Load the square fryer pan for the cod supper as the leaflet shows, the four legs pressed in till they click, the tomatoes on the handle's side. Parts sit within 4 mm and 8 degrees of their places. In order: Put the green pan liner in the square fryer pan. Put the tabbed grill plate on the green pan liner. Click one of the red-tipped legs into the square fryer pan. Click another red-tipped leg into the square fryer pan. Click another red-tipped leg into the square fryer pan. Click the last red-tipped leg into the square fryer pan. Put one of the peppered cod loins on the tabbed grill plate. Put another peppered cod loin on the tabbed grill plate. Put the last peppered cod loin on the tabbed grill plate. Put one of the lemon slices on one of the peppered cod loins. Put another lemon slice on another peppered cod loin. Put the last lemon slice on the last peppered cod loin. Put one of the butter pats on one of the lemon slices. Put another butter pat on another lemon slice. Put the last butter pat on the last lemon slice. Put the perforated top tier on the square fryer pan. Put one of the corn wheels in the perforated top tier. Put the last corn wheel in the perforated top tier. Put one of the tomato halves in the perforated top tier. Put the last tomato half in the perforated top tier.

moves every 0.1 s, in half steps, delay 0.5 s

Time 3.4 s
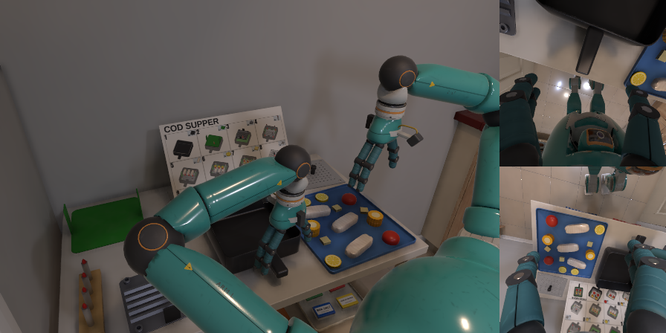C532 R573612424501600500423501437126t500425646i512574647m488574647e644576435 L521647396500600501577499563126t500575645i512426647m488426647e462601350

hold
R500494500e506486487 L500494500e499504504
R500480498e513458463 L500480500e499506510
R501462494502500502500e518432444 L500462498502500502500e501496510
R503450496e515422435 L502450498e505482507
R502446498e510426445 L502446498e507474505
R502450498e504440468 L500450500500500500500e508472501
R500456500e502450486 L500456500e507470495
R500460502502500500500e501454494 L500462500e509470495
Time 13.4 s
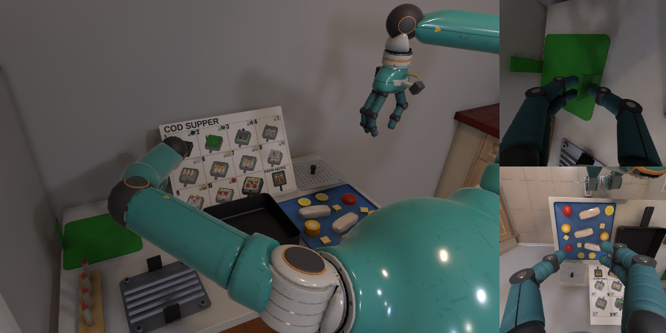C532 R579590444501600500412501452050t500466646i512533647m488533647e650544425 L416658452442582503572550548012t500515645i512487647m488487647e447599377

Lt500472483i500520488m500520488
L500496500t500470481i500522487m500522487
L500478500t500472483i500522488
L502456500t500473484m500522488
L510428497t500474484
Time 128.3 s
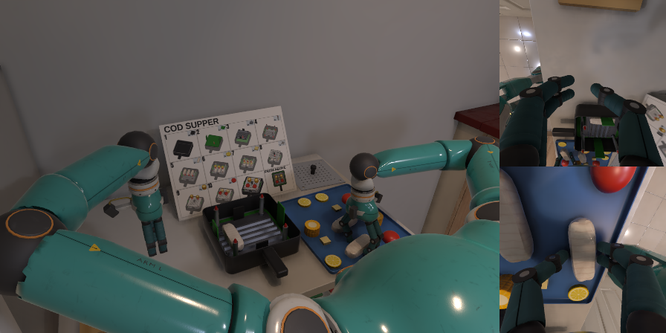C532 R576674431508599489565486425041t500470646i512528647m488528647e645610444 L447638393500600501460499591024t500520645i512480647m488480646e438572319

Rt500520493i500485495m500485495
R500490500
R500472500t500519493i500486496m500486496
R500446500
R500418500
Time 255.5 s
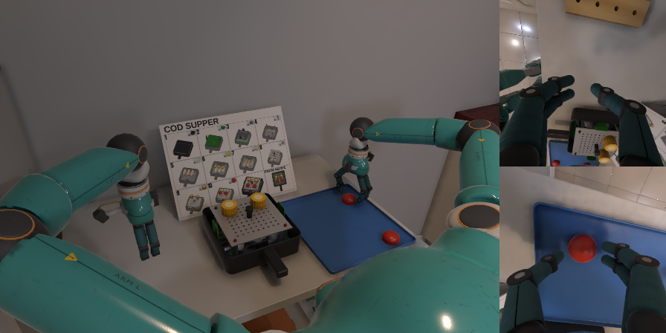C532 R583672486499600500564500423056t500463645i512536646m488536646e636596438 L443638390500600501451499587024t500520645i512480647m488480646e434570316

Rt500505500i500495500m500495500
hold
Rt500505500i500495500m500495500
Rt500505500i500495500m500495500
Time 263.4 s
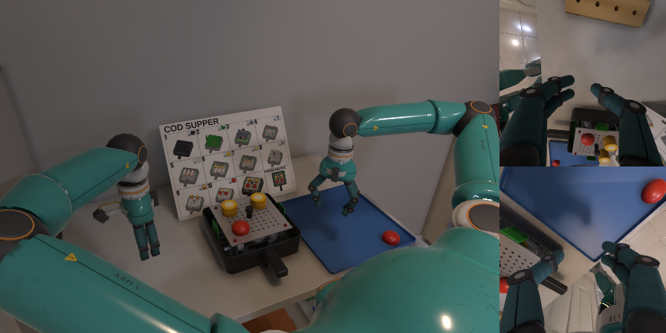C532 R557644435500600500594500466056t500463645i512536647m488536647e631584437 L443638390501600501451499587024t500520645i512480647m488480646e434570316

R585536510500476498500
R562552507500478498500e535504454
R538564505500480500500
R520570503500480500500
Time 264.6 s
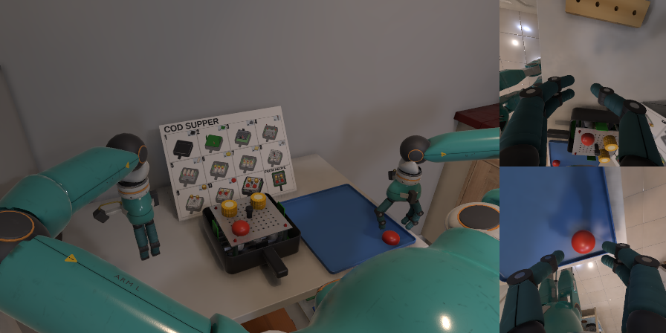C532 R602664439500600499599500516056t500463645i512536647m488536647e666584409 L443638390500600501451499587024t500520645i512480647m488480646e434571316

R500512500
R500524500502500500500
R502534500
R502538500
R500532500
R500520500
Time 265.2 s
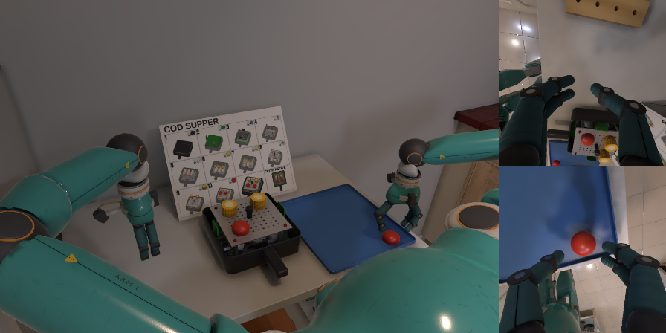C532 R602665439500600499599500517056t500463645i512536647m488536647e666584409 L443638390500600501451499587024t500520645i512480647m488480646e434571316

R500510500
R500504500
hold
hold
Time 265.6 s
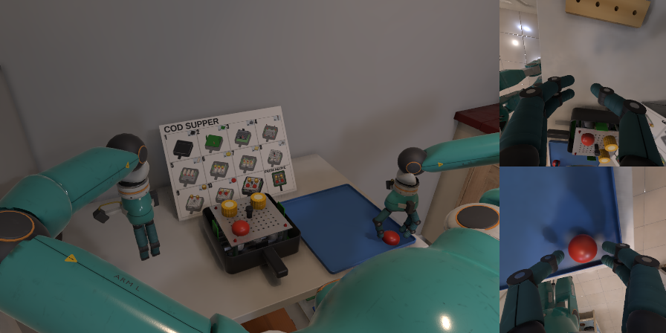C532 R602672439500600500599500517056t500463645i512536647m488536647e665585411 L443638390500600501451499587024t500520645i512480647m488480646e434571316

Rt500505500i500495500m500495500
hold
Rt500505500
Rt500505500i500495500m500495500
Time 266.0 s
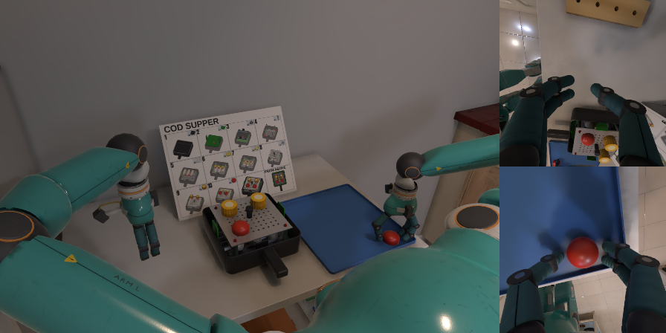C532 R602675439500600500599500517056t500463645i512536646m488536646e664585412 L443638390500600501451499587024t500520645i512480647m488480646e434570316

Rt500505500i500495500m500495500
Rt500505500i500495500m500495500
Rt500499500i500500501m500495500
Rt500502500i500498500m500499500
Rt500508498i500494499m500495499
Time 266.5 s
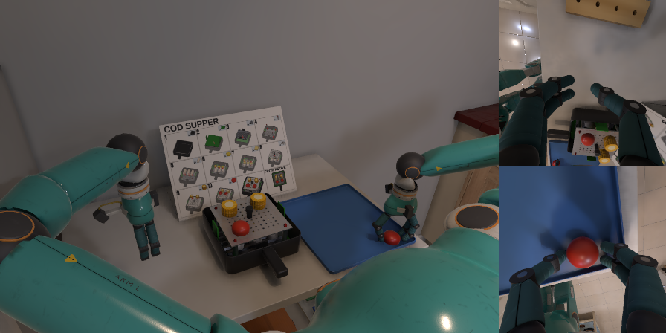C532 R602675440500600500599500517049t500468645i512533646m488534646e664585412 L443638390500600501451499587024t500520645i512480647m488480646e434571316

Rt500513496i500491498m500492498
R498494500t500514496i500490498m500491498
R498474500i500489498m500490498
R498444500m500490498
R496416499i500489498m500490498
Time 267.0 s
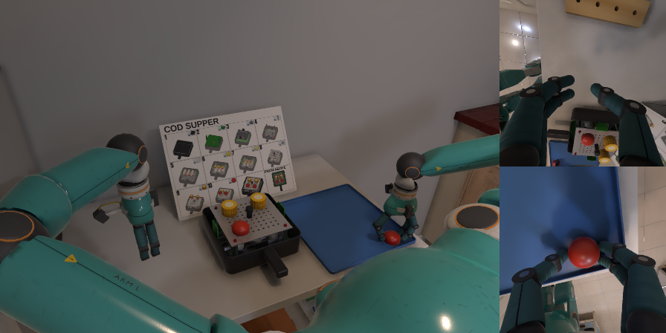C532 R602675440500600500599500517044t500470646i512531647m488530647e664585412 L443638390500600501451499587024t500520645i512480647m488480646e434571316

R480408497500498500500t500512497
R456414498
R432434498500496500500
R411462498500492500500
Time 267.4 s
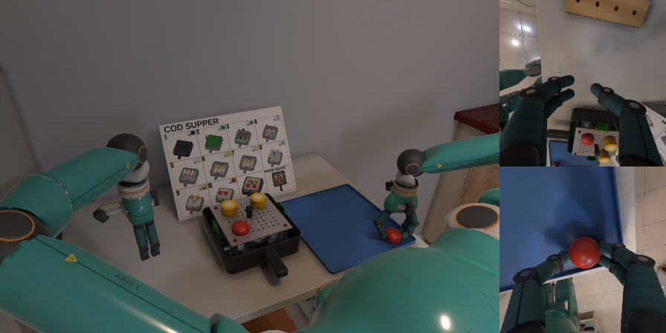C532 R602670440500600500599500517040t500473645i512530646m488529646e664585411 L443638390500600501451500587024t500520645i512480647m488480646e434571316

R400482496498490500500e424506582
R394494495498492500500
R395498497500492500500
R396502495500490500500
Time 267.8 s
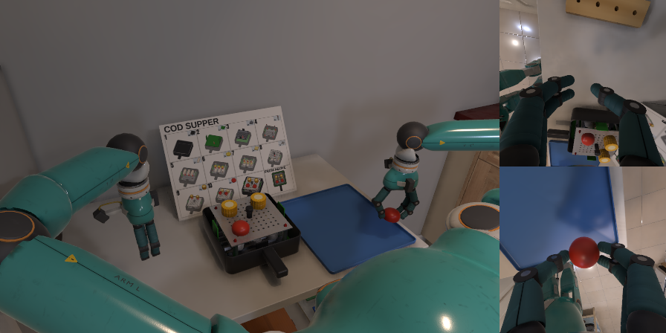C532 R595652439499600501598500518039t500473645i512529646m488529646e665583410 L443638390500600501451499587024t500520645i512480647m488480646e434570316

R396500495500490502500
R396500495500492502500e401500543
R398500496502492500500
R396498495502490500500
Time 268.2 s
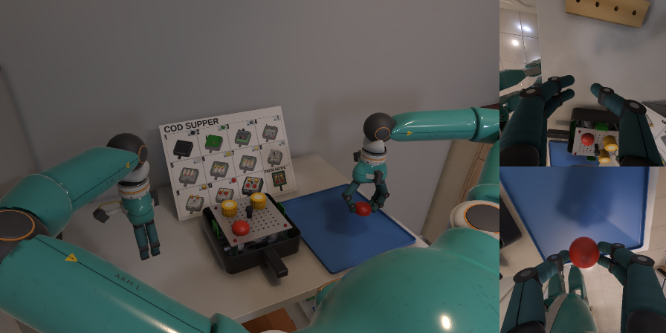C532 R573648438500600500597500524039t500473645i512529646m488529646e649585427 L443638390500600501451499587024t500520645i512480647m488480646e434570316

R396500495500490502500
R394498495500492502500
R402500496500492502500
R410502495500492502500
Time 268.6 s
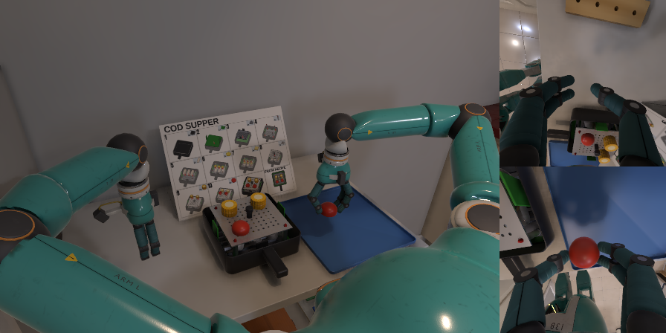C532 R550648438500600499595500531039t500473645i512529646m488529646e627586439 L443638390500600501451499587024t500520645i512480647m488480646e434570316

R432506496502494500500
R462516499502496500500
R486518500
R498510500500498502500
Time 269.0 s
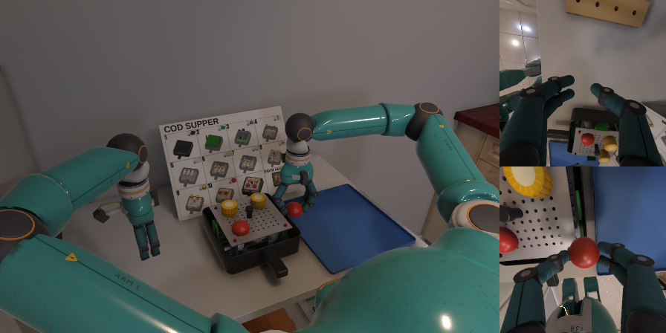C532 R526648437500600499593500537039t500473645i512529646m488529646e603588444 L443638390500600501451499587024t500520645i512480647m488480646e434570316

hold
hold
hold
hold
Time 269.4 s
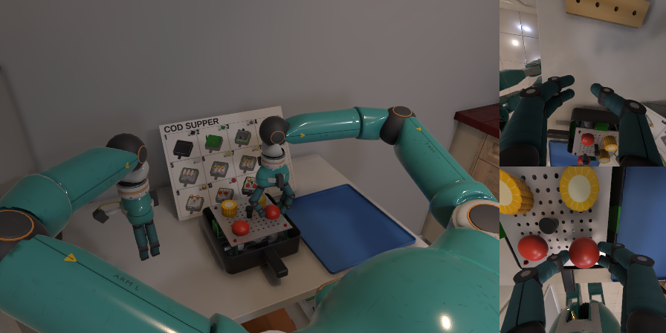C532 R514650437500600500591500541039t500473645i512529646m488529646e588590443 L443638390500600501451499587024t500520645i512480647m488480646e434570316

R500510502
R498522502
R498526502
R498520502498500498500e494502499
R500510500
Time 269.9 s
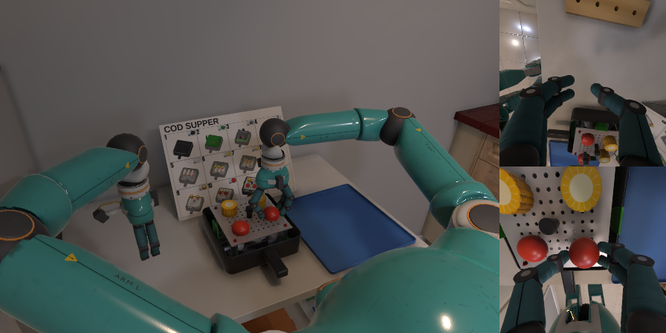C532 R514651436499600500591501542039t500473645i512529646m488529646e588590443 L443638390500600501451499587024t500520645i512480647m488480646e434570316

hold
hold
hold
Rt500506499i500495499m500495499
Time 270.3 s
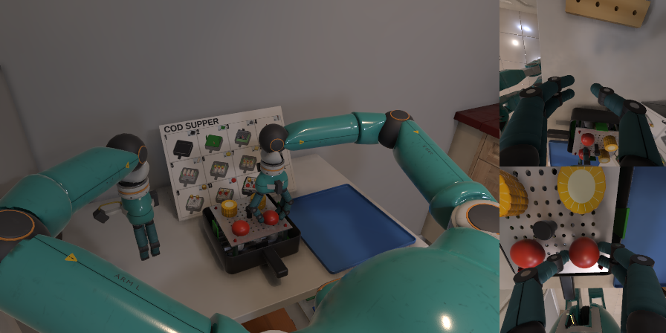C532 R513655437500600499591501542039t500473645i512529646m488529646e588592444 L443638390500600501451500587024t500520645i512480647m488480646e434570316

Rt500501500i500500501m500500501
Rt500499500i500502500m500502500
Rt500498500i500503500m500503500
R500502502t500497500i500504500m500503500
Ri500503500m500503500
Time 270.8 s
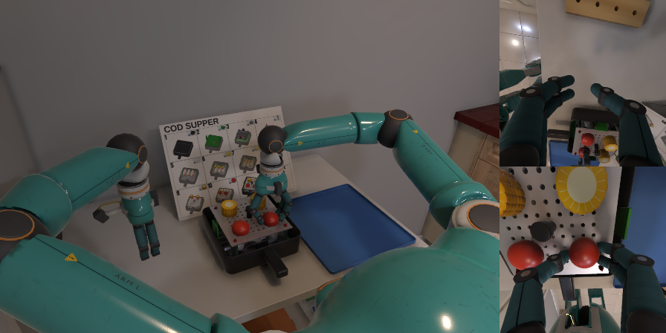C532 R513656437500600499591500542039t500473645i512529646m488529646e587592444 L443638390500600501451499587024t500520645i512480647m488480646e434570316

hold
Ri500502500
R500492500i500502500
R500476500i500502500
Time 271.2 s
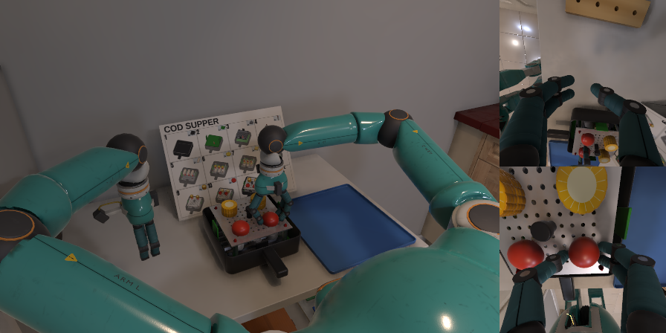C532 R513656437500600499591500542043t500470645i512531647m488531647e587592444 L443638390500600501451499587024t500520645i512480647m488480646e434570316

R506452501t500498500i500499500m500499500
R516428502i500499500
R533420507t500498500m500499500
R557430514m500501500
R574450520m500501500
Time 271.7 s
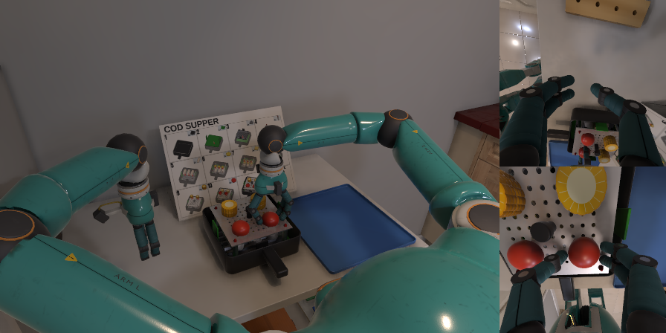C532 R513655437501600499591500542048t500468645i512534646m488533647e587592443 L443638390500600501451500587024t500520645i512480647m488480646e434570316

R586468522
R592480523
R592484523e590492488
R587484524e585492484
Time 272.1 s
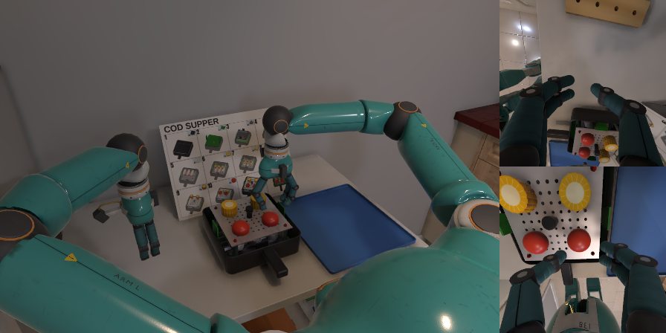C532 R517641438500600499591500542049t500467645i512533646m488533647e591586443 L443638390500600501451499587024t500520645i512480647m488480646e434570316

R580484521e571496482
R564488517e559496482
R539494510
R520496505
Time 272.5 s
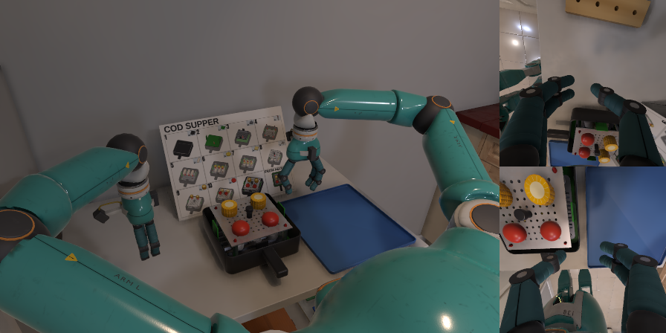C532 R536633442500600499591501542050t500466645i512533646m488533647e609583442 L443638390501600501451499587024t500520645i512480647m488480646e434570316

R508500503
hold
R500500500
hold
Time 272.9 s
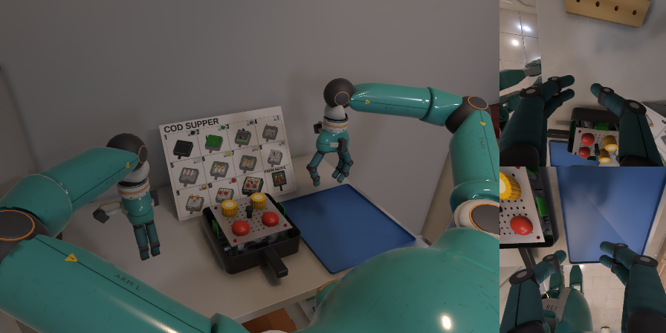C532 R552630446500600499591501542050t500466645i512533646m488533647e626581438 L443638390500600501451499587024t500520645i512480647m488480646e434570316

hold
hold
hold
hold
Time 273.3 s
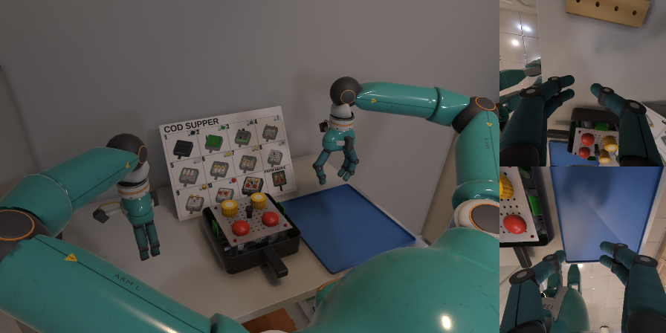C532 R556629447500600499591500542050t500466645i512533646m488533647e628581437 L443638390500600501451500587024t500520645i512480647m488480646e434570316

hold
hold
hold
hold
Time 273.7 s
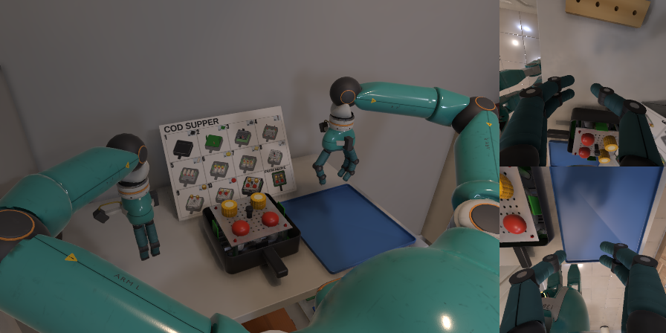C532 R556629447500600499591500542050t500466645i512533646m488533647e628581437 L443638390500600501451499587024t500520645i512480647m488480646e434570316

hold
hold
hold
hold
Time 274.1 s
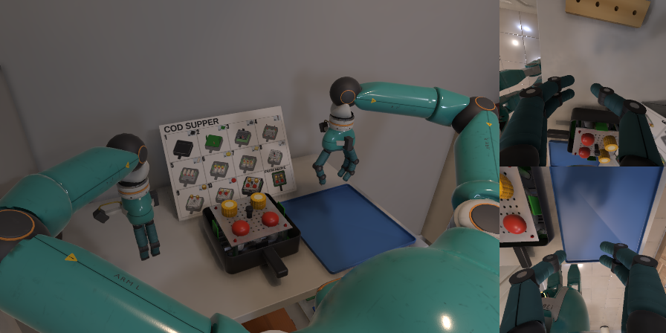C532 R556629447500600499591500542050t500466645i512533646m488533647e628581437 L443638390500600501451499587024t500520645i512480647m488480646e434570316

done
